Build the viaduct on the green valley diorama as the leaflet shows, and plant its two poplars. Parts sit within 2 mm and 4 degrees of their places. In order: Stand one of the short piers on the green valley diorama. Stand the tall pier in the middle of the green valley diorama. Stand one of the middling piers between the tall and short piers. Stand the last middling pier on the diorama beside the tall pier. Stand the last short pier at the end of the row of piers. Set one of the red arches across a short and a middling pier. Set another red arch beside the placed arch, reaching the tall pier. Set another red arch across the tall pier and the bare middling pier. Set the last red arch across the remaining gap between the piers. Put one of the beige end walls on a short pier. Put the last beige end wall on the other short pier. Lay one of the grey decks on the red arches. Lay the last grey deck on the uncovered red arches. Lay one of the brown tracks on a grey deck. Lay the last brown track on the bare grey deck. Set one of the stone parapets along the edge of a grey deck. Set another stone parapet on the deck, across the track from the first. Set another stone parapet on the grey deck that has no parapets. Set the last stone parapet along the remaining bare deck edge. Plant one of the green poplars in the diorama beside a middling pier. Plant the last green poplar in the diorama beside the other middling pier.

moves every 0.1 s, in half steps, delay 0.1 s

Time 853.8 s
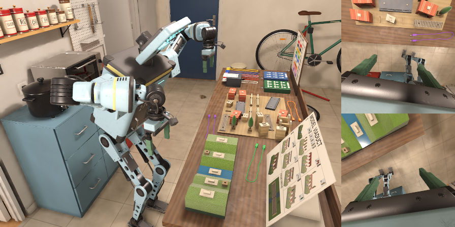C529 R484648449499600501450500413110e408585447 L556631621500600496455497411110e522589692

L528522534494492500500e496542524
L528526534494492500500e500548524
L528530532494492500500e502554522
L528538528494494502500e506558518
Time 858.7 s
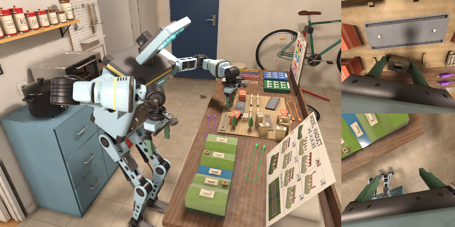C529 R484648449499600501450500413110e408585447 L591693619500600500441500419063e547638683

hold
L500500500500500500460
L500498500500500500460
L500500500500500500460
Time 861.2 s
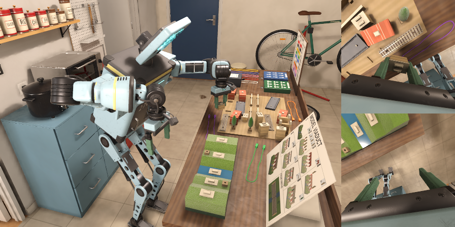C529 R484648450499600501450500413110e408585447 L565672570500600500407500462046e567635645

L471486392500532500500e517464394
L475488392500532500500e509476394
L479488390498532500500e501486392
L481494390498532500500e493492390
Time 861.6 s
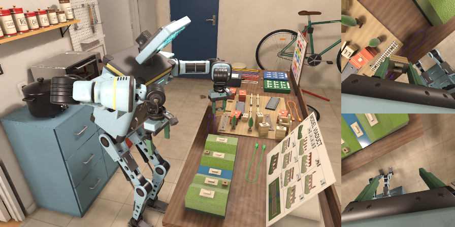C529 R484648449499600501450500413110e408584447 L559670547499600500401499486046e569629622

L485494390500532500500e485492392
L489492388498532498500e477488392
L493496388498532498500e469488392
L495496390498530498500e461488394
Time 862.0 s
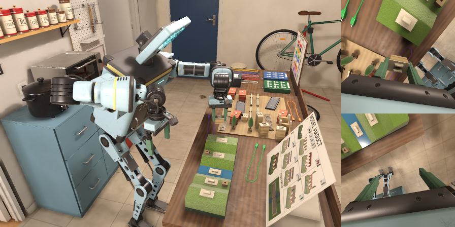C529 R484648449499600501450500413110e408584447 L557668522500600500401499510046e564627598

L497498394498530500500e455488400
L497500404498528500500
L499500428500520498500
L500498454498512498500
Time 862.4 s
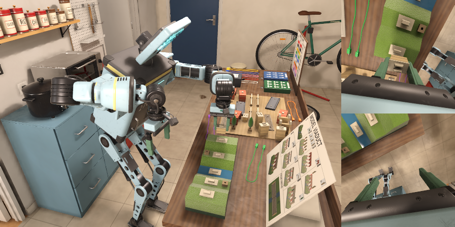C529 R484648449499600501450500413110e408585447 L555668502499600500404499529046e554625579

L502500476498506500500
L502500488498504500500
hold
hold
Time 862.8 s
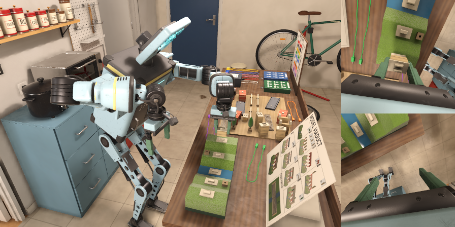C529 R484648449499600501450500413110e408585447 L556668499500600499405500533046e552624575

hold
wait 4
L502506504
L502514508502500500500
L504520514502502500500
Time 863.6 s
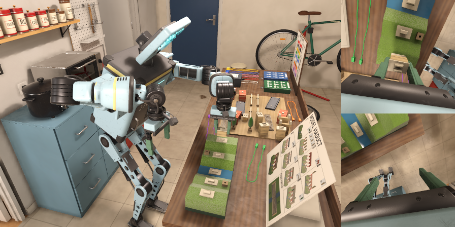C529 R484648449499600501450500413110e408585447 L556669499500600499405500533046e552625576

L504524516
L504520512500502502500
L502514504
L500512502
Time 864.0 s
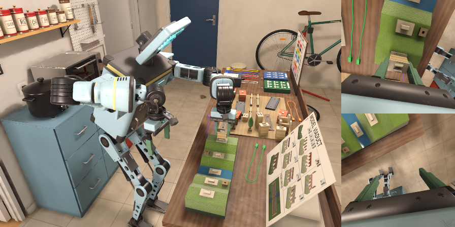C529 R484648450499600501450500413110e408585447 L557674502499600500406499534046e554628579

L498512500
L500512500
L500510500
L500510500
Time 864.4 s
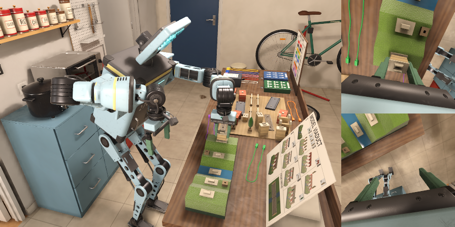C529 R484648449499600501450500413110e408585447 L556676502499600500406499534046e554629579

L500508500
L500506500
hold
hold
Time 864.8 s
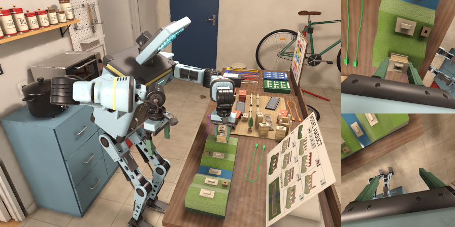C529 R484648449499600501450500413110e408585447 L556677502499600500406499534046e554630579

L500502500500500500515
hold
hold
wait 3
L500502500
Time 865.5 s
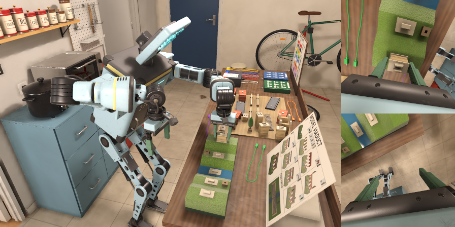C529 R484648449499600501450500413110e408585447 L556678502499600500406499534061e554630579

hold
L500494500
L500486500
L500470500
L500456500
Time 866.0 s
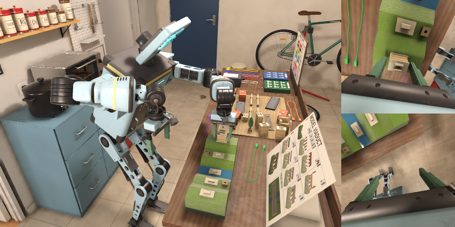C529 R484648449499600501450500413110e408585447 L556676502499600500406499534061e554629579

L500454500e498468494
L498464500
L500478500
hold
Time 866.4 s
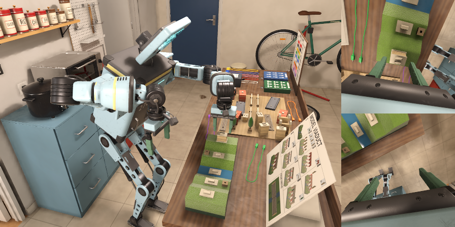C529 R484648449499600501450500413110e408585447 L556667502499600500406499534061e554624578

hold
hold
B501499496
B505495486
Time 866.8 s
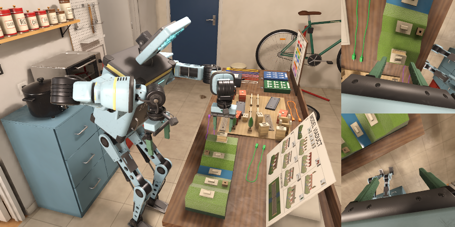C529 R484648449499600501450500413110e407585447 L556667502499600500406499534061e554624578

L500500498 B511490471
B516484457
L500502494502500500500 B520480445
B523477436
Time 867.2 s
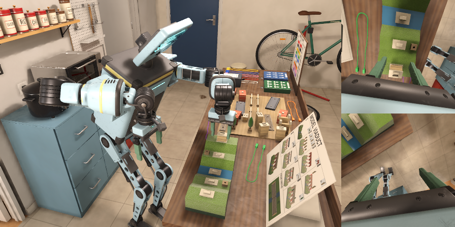C529 R470648437499600501440500420110e394585444 L548667480499600500411499545061e555624556

B525475430
B526474428
B525474430
B523476435
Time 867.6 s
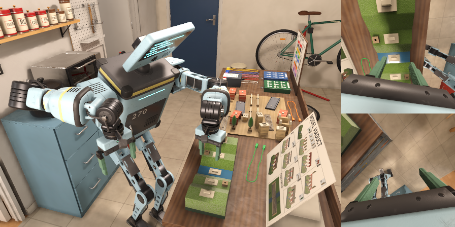C529 R443648418500600501425501434110e370585441 L528667444499600501422499563061e550623517

B520479443
B516484455
B511489469
B505495484
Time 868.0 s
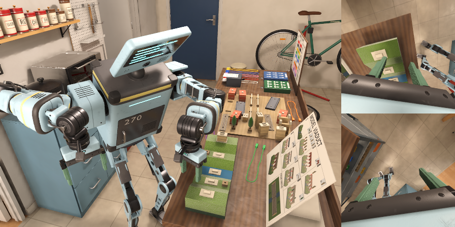C529 R422649409500600501416501446110e353585443 L510667423500600501432499573061e543623492

hold
hold
hold
hold
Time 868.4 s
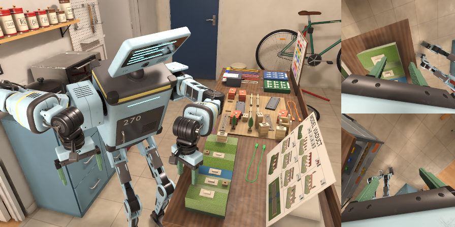C529 R421648410500600501416500446110e352585443 L510667423500600501432499574061e542623491

hold
hold
hold
L508500510500498500485
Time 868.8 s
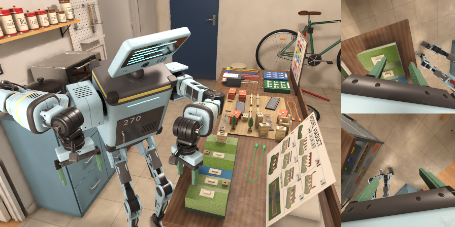C529 R421648410500600501416500446110e352585443 L509667423499600501432499574061e542623491

L520500524500496500500
L538498544500492500500
L553498564500490500500
L565498577500488500500
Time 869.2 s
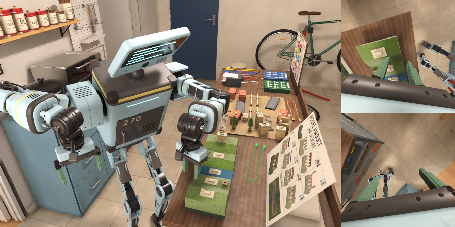C529 R421648410500600501416501446110e352585443 L517666431500600500429500570046e553625498

L569498583500486500500e585506571
L571498585500486500500e579502577
L571498585502486500500e573500583
L571496585502486502500e567484589
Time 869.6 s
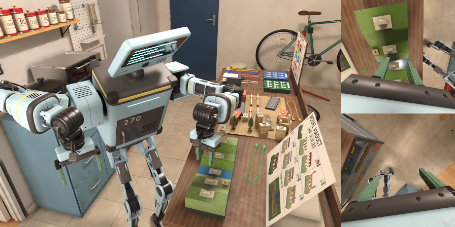C529 R421648410500600501416501446110e352585443 L532666449500600500422500562046e571626514

L573498587502486502500e561484593
L573494587500486500500e553492596
L571498587502486500500e545504596
L571496585502486500500e537502598
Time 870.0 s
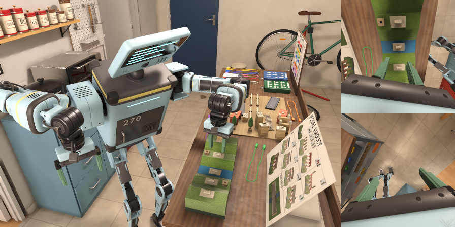C529 R421648410500600501416501446110e352585443 L548665468500600500416500554046e583624535

L571498585502486500500e531504602
L571498585500486500500e523500604
L571498585500484500500
L573496585502484500500
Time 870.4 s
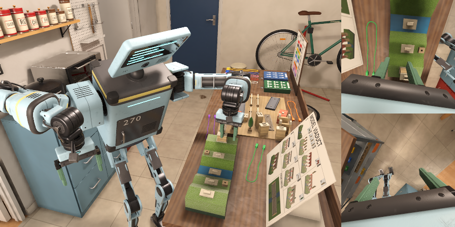C529 R421648410500600501416501446110e352584443 L563664486500600499410500544046e588625558

L573498585502486500500
L571498585500486500500
L571498587500486500500
L571496587502486500500
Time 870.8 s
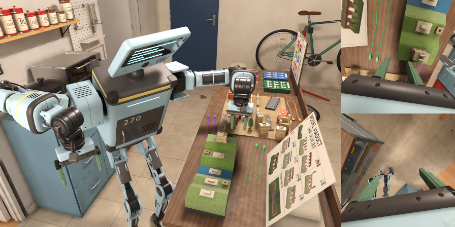C529 R421648410500600501416501446110e352585443 L579664505499600499406500534046e587626580

L571496585502486500500
L571498585500486500500
L571498585500486500500
L571498585502486498500
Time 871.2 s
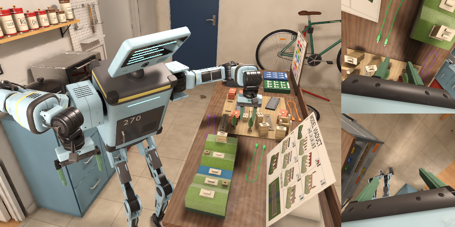C529 R421648410500600501416500446110e352585443 L594663523499600500403499524046e582625598

L571496585502484498500
L571500585500480500500
L569506583500478500500
L563516577500486498500
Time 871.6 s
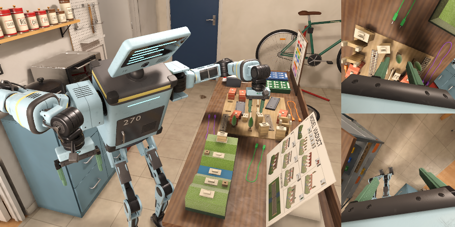C529 R421648410500600501416500446110e352585443 L609664542499600500401499510046e576625610

L555526566
L536532542e490506518
L516532518
L504522504
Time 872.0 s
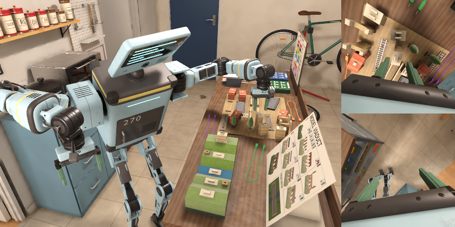C529 R421648410500600501416500446110e352585443 L618670551500600500400500508046e573625614

L500512500
hold
L500502500
hold
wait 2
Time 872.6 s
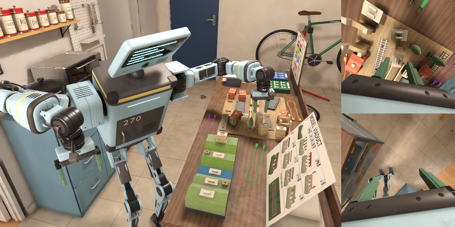C529 R421648410500600501416500446110e352585443 L618671551500600500400500508046e573625614

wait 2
L500510500
L500522502500500502500
L502534502
L502538502502500502500
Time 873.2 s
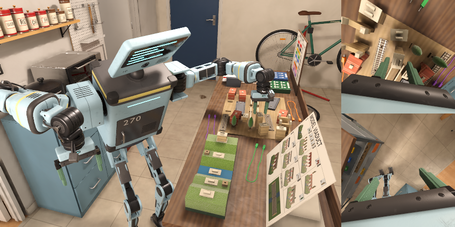C529 R421648410500600501416500446110e352585443 L618676552499600500400499508046e573625614

L502532502
L500520500
L500508500
hold
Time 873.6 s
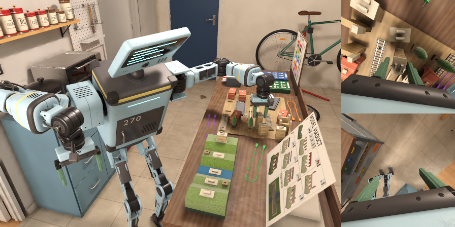C529 R421648410500600501416500446110e352585443 L618681552499600501400499508046e573625614

hold
L500500500500500500460
L500500500500500500460
L500500500500500500463
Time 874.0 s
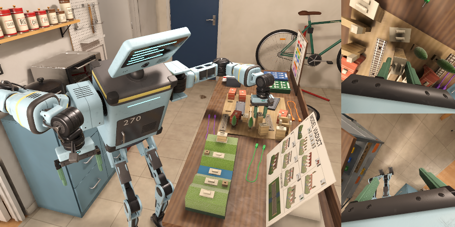C529 R421648410500600501416500446110e352585443 L618681552499600501400499508030e573625614

hold
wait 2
L500488500
L500470500
L500442500
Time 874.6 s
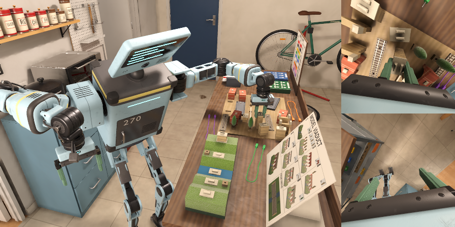C529 R421648410500600501416500446110e352585443 L618678552499600501400499508029e573625614

L498420498
L496404490
L496402480500502500500
L494422464500512500500
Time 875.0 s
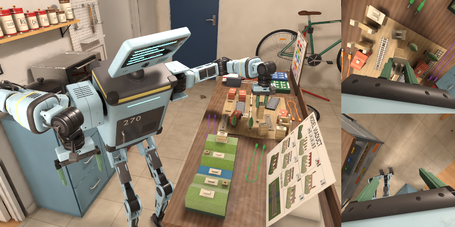C529 R421648410500600501416500446110e352585443 L617659550499600500400499509029e575624611

L488450448500524500500
L485474434500532500500
L483488426500534500500
L475496418500536500500e526498446
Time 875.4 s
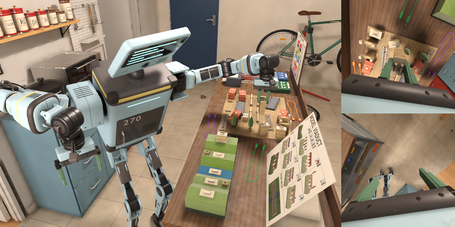C529 R421648410500600501416500446110e352585443 L614651537499600501405499530029e581625600

L463502412500536500500e524496444
L449504410500534500500e522494444
L441506414500532500500
L445502428498532500500
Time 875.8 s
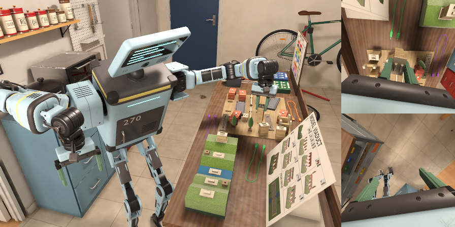C529 R421648410500600501416500446110e352585443 L604652518500600501415499553029e586624587

L452504442498534500500
L454504452498536500500
L454502452500536500500
L452502450500536500500
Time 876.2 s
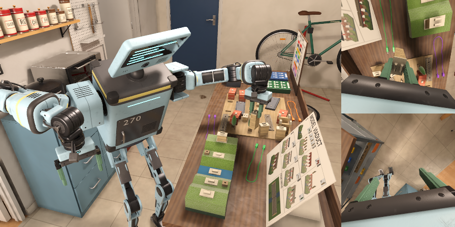C529 R421648410500600501416500446110e352585443 L594653507500600501432500574029e588624579

L448504450500536500500
L444504450500536500500
L440502449500536500500
L438502447498536500500e502492448
